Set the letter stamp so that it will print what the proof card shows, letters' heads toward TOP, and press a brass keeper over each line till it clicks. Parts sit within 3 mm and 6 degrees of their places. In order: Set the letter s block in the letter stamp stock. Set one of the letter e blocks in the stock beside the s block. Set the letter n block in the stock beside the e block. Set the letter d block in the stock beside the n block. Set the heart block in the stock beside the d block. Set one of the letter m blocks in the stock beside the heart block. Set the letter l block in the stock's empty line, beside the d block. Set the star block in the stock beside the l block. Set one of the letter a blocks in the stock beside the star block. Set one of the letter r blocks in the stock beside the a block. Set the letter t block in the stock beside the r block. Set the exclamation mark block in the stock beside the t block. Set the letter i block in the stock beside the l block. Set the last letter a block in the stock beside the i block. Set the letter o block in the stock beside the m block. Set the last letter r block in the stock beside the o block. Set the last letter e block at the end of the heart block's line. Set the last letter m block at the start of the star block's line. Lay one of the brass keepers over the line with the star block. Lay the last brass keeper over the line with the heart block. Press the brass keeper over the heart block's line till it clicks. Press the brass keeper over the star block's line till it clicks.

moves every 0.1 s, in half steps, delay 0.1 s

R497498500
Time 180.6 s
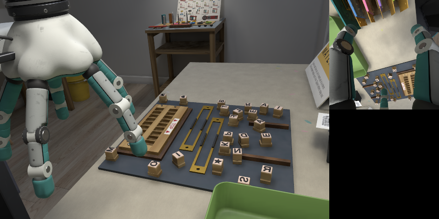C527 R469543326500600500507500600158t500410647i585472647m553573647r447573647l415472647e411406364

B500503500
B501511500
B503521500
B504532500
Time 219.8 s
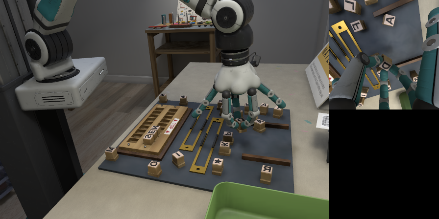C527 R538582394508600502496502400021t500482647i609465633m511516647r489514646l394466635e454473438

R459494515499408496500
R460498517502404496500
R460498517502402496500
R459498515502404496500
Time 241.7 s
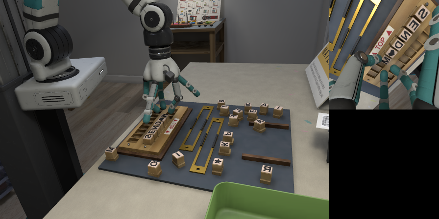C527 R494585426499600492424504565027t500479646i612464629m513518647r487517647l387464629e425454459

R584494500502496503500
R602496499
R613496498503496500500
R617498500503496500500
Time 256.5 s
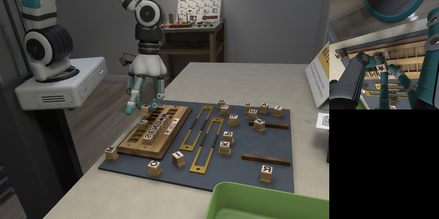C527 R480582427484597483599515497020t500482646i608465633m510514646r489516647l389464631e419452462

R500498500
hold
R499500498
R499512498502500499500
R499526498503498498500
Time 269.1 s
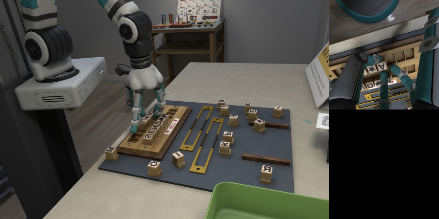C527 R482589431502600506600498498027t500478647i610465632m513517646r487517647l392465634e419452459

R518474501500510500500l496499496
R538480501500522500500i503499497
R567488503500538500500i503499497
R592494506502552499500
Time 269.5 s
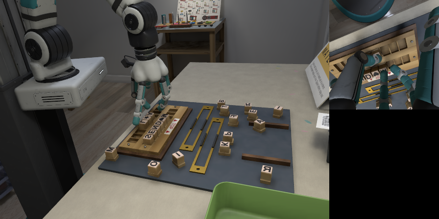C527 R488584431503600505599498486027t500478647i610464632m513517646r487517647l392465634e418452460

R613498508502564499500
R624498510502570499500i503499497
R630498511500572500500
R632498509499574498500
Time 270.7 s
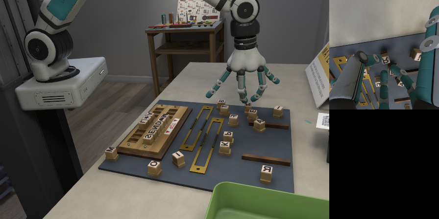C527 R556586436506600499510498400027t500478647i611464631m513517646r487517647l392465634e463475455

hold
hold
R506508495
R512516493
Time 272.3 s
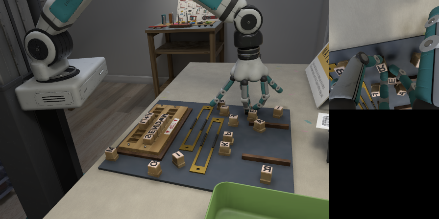C527 R558593435507600498509498400022t500481646i610464631m511516646r489515647l392465634e467480454

Rr500498499
R497490500t500501499i499500501m500499500l499499499
R497480500l501500501
R499468498l501500501
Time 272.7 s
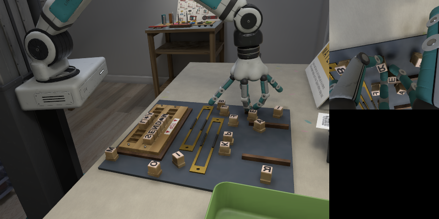C527 R558592435507600498509498400022t500482647i610464632m512515646r489515647l389464631e467479454

R497460500500498500500i500500499l501500500
R480458500501490502500
R460460500501480502500
R433470500502464503500
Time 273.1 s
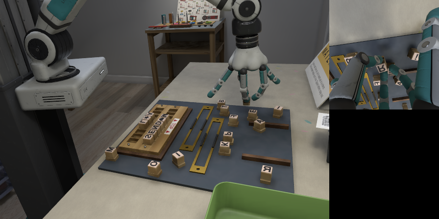C527 R556584435506600499515498401022t500481646i607465634m511515646r489515647l393465635e464476454

R408480501505450506500
R387490499506438508500
R376494500504430509500
R370496502502428509500
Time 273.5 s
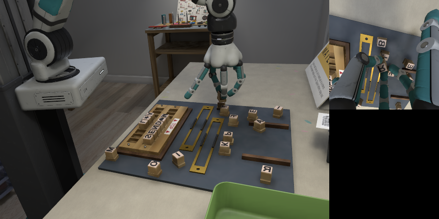C527 R535580435502600504552502415022t500481646i606465635m511515646r489515647l395465636e451466455

R368498501500428510500
R368500501500428513500
R372502503498430511500
R382504503497436510500
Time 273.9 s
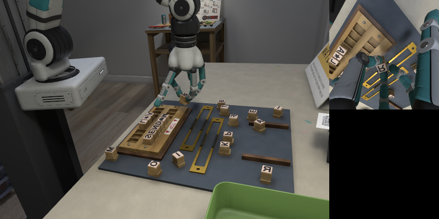C527 R506580436494600502588507454022t500481646i606465635m511515646r489515647l395465636e435457458

R397504502497442510500
R421506501498456507500
R447508499499472506500
R473506500498486504500
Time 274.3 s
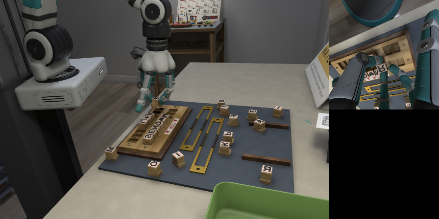C527 R487582437489599497599510490022t500481646i606465635m511515646r489515647l395465636e421453462

hold
R499498498
hold
hold
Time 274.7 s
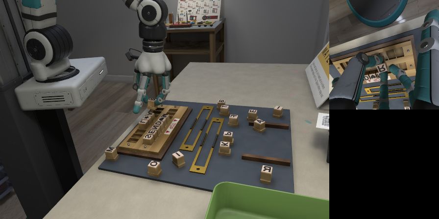C527 R485582437488599496599512493022t500481646i606465635m511515646r489515647l395465636e420452462

hold
R499512498501498502500
R499526498503494500500
R500526500
R498520501
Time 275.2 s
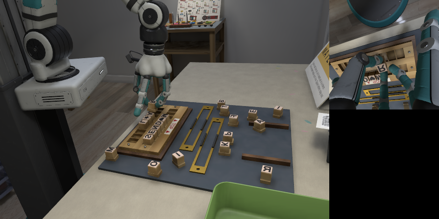C527 R485585437488599497599512496022t500481646i606465635m511515646r489515647l395465636e422453461

R497514500500500500500
R499508498
R503504500
R504502502
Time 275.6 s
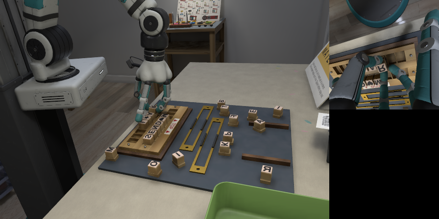C527 R485589437487599497599512496022t500481646i606465635m511515646r489515647l395465636e425454460

R500502500505500494500
R494504495509500486500
R490508493513500480500r501499500l495499496
R488510494515500479500t500501500i504499497l496499497
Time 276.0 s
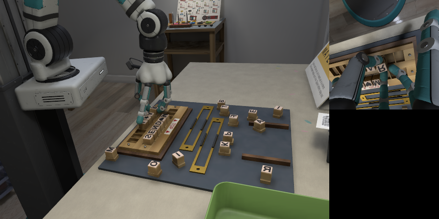C527 R485589437492600500600508496022t500481646i606465635m511515646r488515647l395465636e423453460

R494506495509500486500i501500499l499500499
R498500497t500499500i500500501r500500499l502500502
Rm501501500r499500500
Rt500499500i501500499r499501500
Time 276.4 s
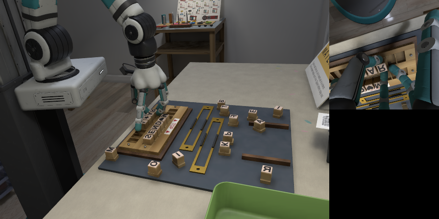C527 R484591436503600507600498497022t500481647i606466636m511515646r489515647l393465634e420453459

Rt500498500m501502500r499501500
Rm501501500
Ri502499499r499501500l496499497
Ri504498496m500501501l494499495
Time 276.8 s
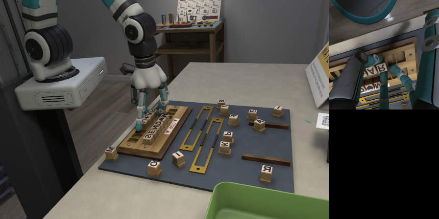C527 R484591436502600507600498497026t500479647i606466635m513516646r488516647l396466637e420453460

Ri504498496l493498494
Ri504499496m500501500r500501500l496499496
Ri506498494l496499496
Ri506498494l497499497
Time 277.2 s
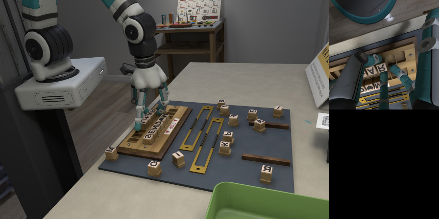C527 R484591436502600507600498497027t500478647i608465634m513517647r487517647l391464632e420453459

Ri506498494
R499492498i504499496
R497484500
R497474500i504499496
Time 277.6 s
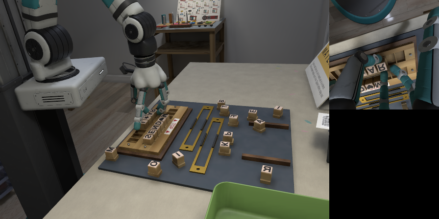C527 R484590436502600507600498497027t500478647i609464632m513517646r487518647l388464630e420453460

R502470499i504499496
R516474498500506500500
R533482498501514502500
R560490497501524502500
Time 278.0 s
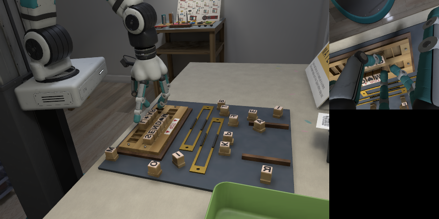C527 R486585436503600507600498493027t500478647i609465633m513517646r487518647l388464630e417452461

R582494496500534503500
R599496496500542503500
R609498496501546502500
R614500495503546500500
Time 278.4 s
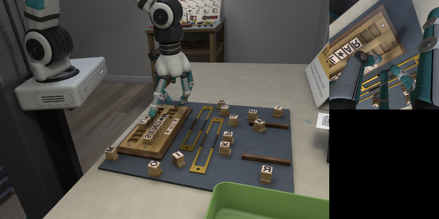C527 R505583435502600506594500467027t500478647i609465633m513517646r487518647l388464630e428455458

R614500495501546502500
R604502495500542500500
R590506498502538499500
R566510498502528499500
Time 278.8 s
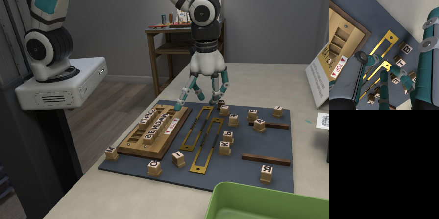C527 R529584434502600506578502438027t500478647i609465633m513517646r487518647l388464630e446463454

R543512498502518499500
R520506497500510497500
hold
hold
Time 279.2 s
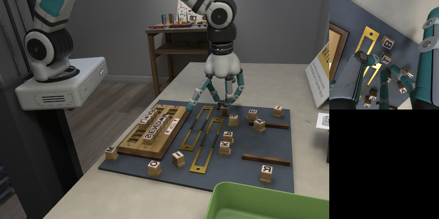C527 R538586434503600507570502429027t500478647i609465633m513517646r487518647l388464630e453468453

hold
R502508499
R503516498
R500522497
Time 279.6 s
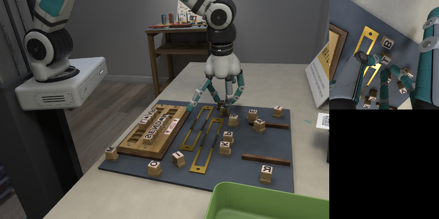C527 R538587434503600506570502429027t500478647i609465633m513517646r487518647l388464630e454468453

R499522498
R499520498
R497514500t500502500m499499500r501498500
R497506500t500505500m497497500r503496500
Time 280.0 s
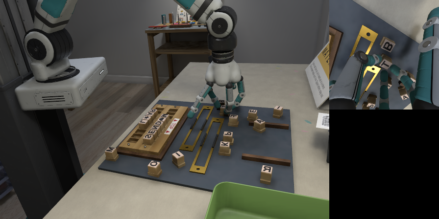C527 R538592434503600507570502429027t500478647i609465633m513517646r487518647l388464630e456470452

R499502498
R500500500t500501499m500499500r501498499
Rt500501499i503499498m500499499l501500501
Ri502499498l502501502
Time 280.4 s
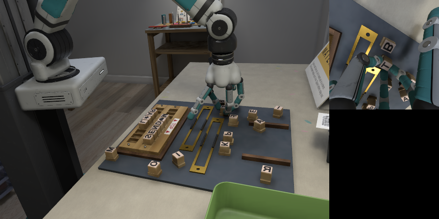C527 R538593434504600507570502429021t500482647i609465633m511516647r490514646l388464629e457470452

Rr501499500l503501503
Ri499500501
Ri498501502
R497496500i498501501l500500499
R497490500i500500499l499500499
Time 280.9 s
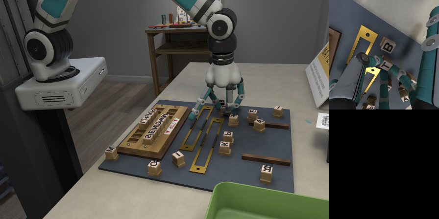C527 R538593434504600506570502429020t500482646i610464632m511516646r490513646l390464632e457470452

R499482498i499500500l500500499
R499470498l501500501
R497460500500496500500i500500501
R490456500500484500500
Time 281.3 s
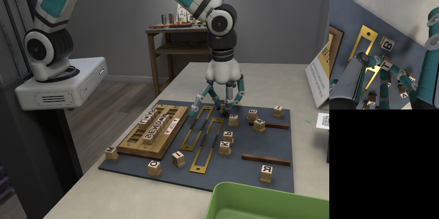C527 R538590434504600506570502429020t500482646i608465632m511516646r490513646l391465632e455469452

R481460502500470500500
R468470504502448499500i500500499m499498500
R458480507503428498500
R450490507506414498500
